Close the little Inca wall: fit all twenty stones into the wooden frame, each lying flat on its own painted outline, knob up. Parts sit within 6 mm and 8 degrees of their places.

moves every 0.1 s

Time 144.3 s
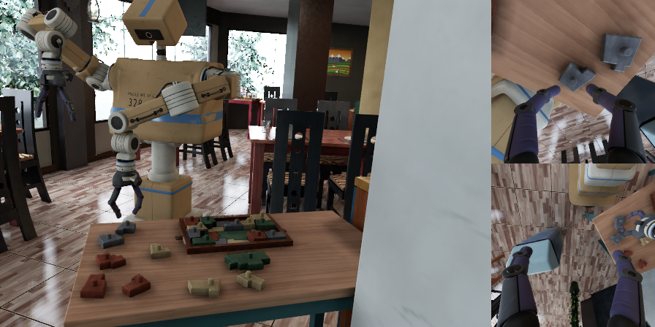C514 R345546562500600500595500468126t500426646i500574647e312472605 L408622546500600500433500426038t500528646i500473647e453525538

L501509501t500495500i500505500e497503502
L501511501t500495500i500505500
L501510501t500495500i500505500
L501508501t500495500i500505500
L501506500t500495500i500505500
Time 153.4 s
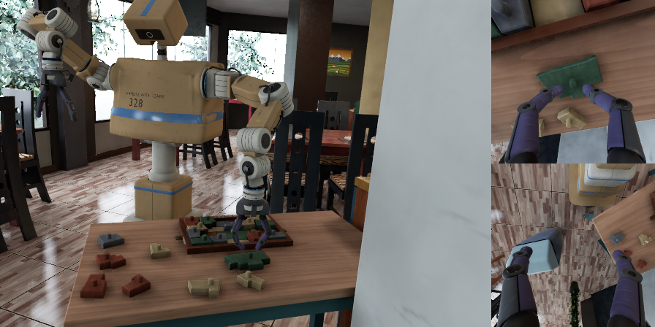C514 R345546562500600500595500468126t500426646i500574647e312472605 L510625500500600500600500510028t500523646i500478646e524522542

L500510501t500495500i500505500
L499509501t500495500i500505500
L499506501t500495500
L499503501t500495500i500505500
L499501502t500495500i500505500
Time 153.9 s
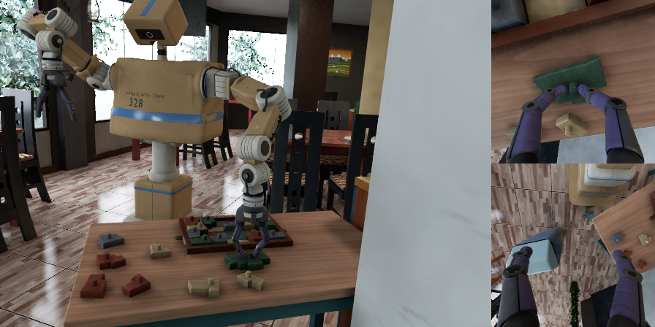C514 R345546562500600500595500468126t500426646i500574647e312472605 L510629500500600500600500510016t500516646i500483646e523525541

Lt500495500
Lt500501500i500505500
L500498501t500497499i500505498
Lt500491496i500514494
Lt500483492i500522489
Lt500483492i500523488
Lt500483492i500524488
L499496501t500486494i500520491
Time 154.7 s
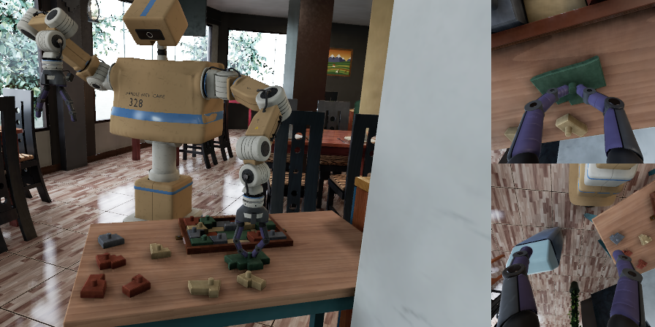C514 R345546562500600500595500468126t500426646i500574647e312472605 L510629500500600500600500510008t500512645i500487646e523525541

L499493501t500491497i500513495
L499489502t500492497i500512495
L499480504t500490496i500515494
L498470509t500488495i500518492
L495469520500501500500t500487494i500520491
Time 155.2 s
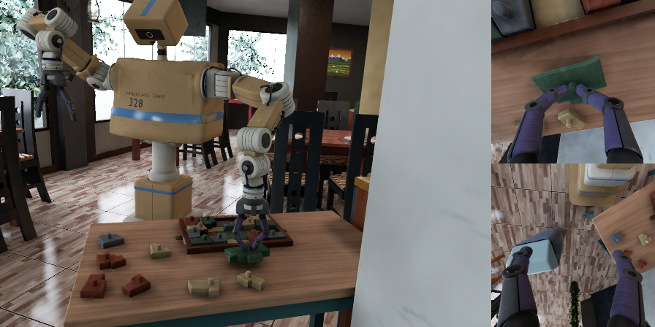C514 R345546562500600500595500468126t500426646i500574647e312472605 L510622501500600500600500510008t500512646i500487647e527521543

L491475534500503500500t500485493i500523489
L488484547500504500500t500484492i500525487e523492519
L486493555501504500500e521497521
L485497558501504500500e517499518
L486499557501505501500
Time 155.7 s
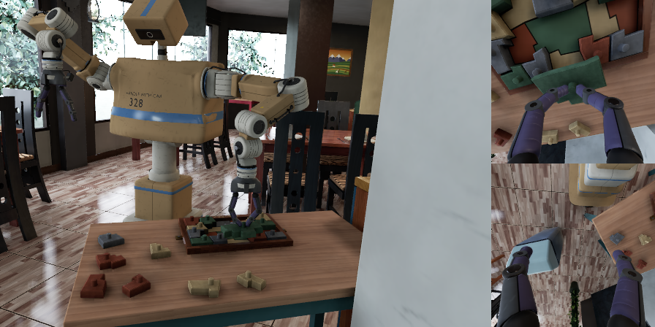C514 R345545562500600500595500468126t500426646i500574647e312472605 L504615526501600499600499504008t500511646i500487646e539517554

L487502551501504501500
L489505541501503500500
L492507528501502500500
L496507515
L498503505
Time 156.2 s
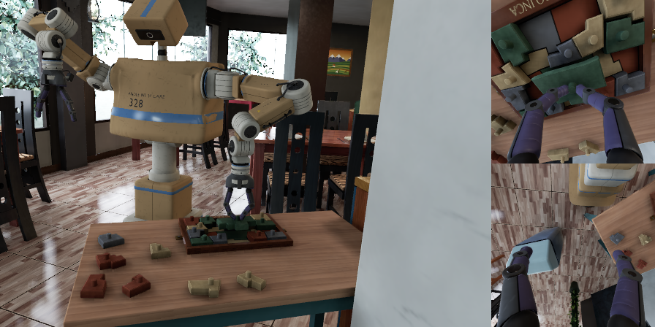C514 R345546562500600500595500468126t500426646i500574647e312472605 L500619544500600500600500499008t500511646i500487646e542519558

L499499502
hold
hold
L500498501500501502500
L501500500501501503500
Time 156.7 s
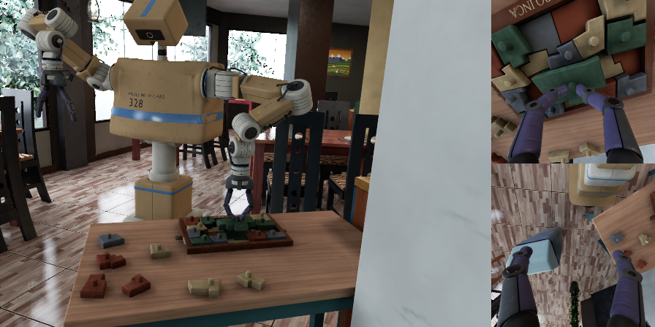C514 R345546562500600500595500468126t500426646i500574647e312472605 L500620545499600500600501498008t500511646i500487646e543520559

L501502500501501503500
L500504500
L500507501500500501500
L499510501
L499510502
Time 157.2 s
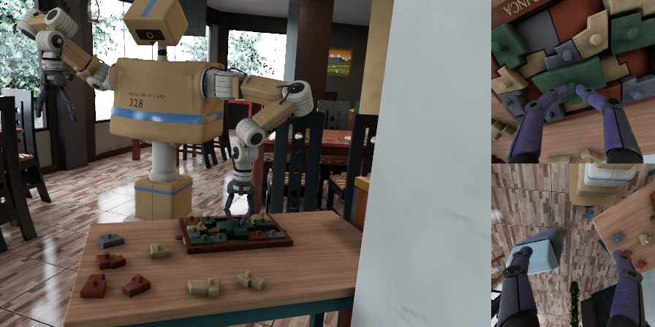C514 R345546562500600500595500468126t500426646i500574647e312472605 L500624544496600501600504497008t500511646i500487646e543521559

L500507502
L500503502
L499500501
L499499501
hold
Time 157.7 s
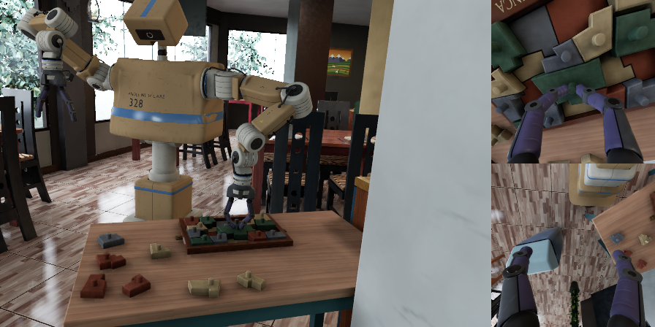C514 R345546562500600500595500468126t500426646i500574647e312472605 L500627545496600501600504497008t500511645i500487646e542522558

hold
Lt500492497i500513495
L500498501t500501500i500501500
L500494501t500502500i500498500
L499488501t500504500i500496500
L495481498500502500500t500510499i500490499
L490477495500506499500t500518500i500484500
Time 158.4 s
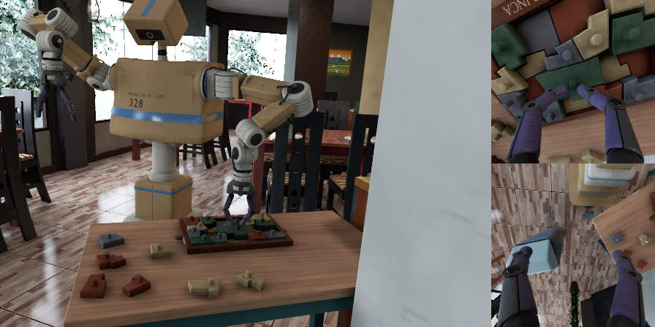C514 R345546562500600500595500468126t500426646i500574647e312472605 L500623544496600501600504496017t500517646i500483647e543521559

L477483485500514499500t500515500i500487500
L464492475500522499500e465495460
L454496468500528499500t500502500
L447497464499532499500
L446498465499532499500
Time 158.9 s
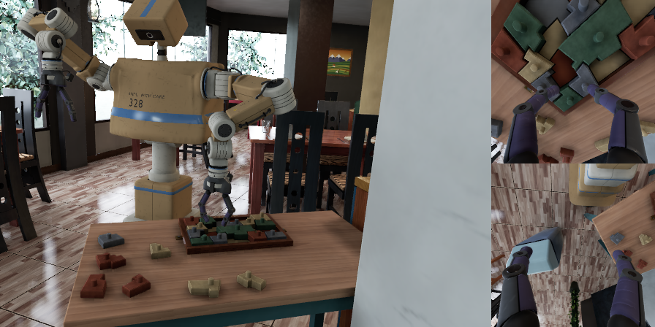C514 R345546562500600500595500468126t500426646i500574647e312472605 L479619530498600502589503454045t500531646i500470647e523519541

L447498465499532499500
L446498464498533499500
L446498464498532500500
L450498467498529500500e440498489
L460499473498524500500e448498495
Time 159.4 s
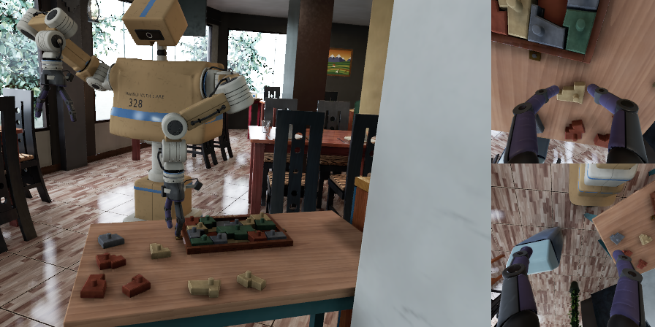C514 R345546562500600500595500468126t500426646i500574647e312472605 L450619511500600502548501412045t500531646i500470647e490518530

L473502482498517500500
L487505491498509500500
L496504497
hold
hold
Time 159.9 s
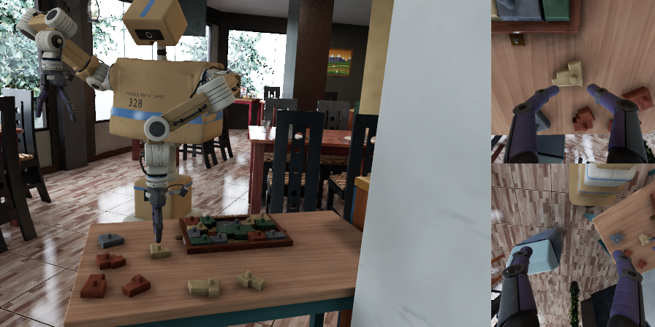C514 R345546562500600500595500468126t500426646i500574647e312472605 L442621505500600500532500405045t500531646i500470647e480519530

hold
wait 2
L501499502
L502499502
hold
hold
